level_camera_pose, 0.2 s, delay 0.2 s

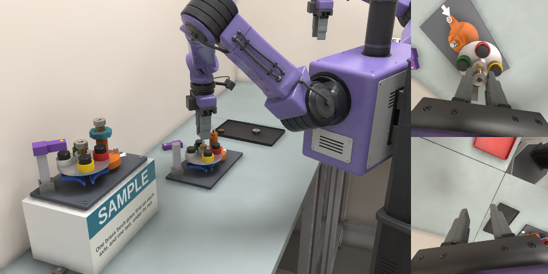R 396 328 1616, 0 100 0, 13 0 -99, 40. L -13 521 1204, 0 100 0, 32 0 -95, 25. Base. Camera 653, -1 41 91, 100 1 0
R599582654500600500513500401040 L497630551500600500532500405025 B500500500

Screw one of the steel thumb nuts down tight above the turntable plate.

L497632551500600500532500405015
